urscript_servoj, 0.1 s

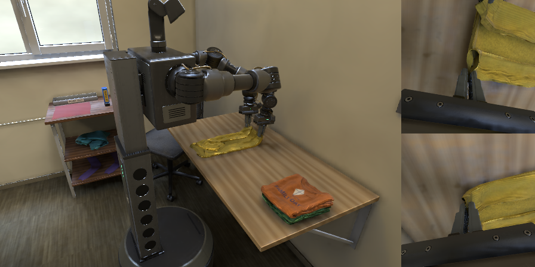R joints 87 -1 -117 56 -65 19 64, 586 -61 62, -11 6 -99, -99 6 11, 5. L joints 90 3 -124 60 -53 27 -121, 597 73 63, -12 -18 -98, -99 9 11, 5. Torso joints 721. Base. Camera -289 -1044 723, 40 80 -45, 89 -46 -1
servoj([1.5201, -0.0178, -2.0431, 0.9846, -1.1404, 0.3359, 1.1248]) # right
rq_move(244) # right
servoj([1.5633, 0.0512, -2.1632, 1.0470, -0.9283, 0.4672, -2.1099]) # left
rq_move(244) # left
set_torso([0.721])
set_base([0.000, 0.000, 0.0000])

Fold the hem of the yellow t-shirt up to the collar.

servoj([1.5759, 0.0430, -1.9880, 1.1657, -1.1735, 0.3093, 1.2207]) # right
rq_move(240) # right
servoj([1.6240, 0.1126, -2.1078, 1.2195, -0.9732, 0.4228, -2.0382]) # left
rq_move(245) # left
set_torso([0.722])
set_base([0.000, 0.000, -0.0001])
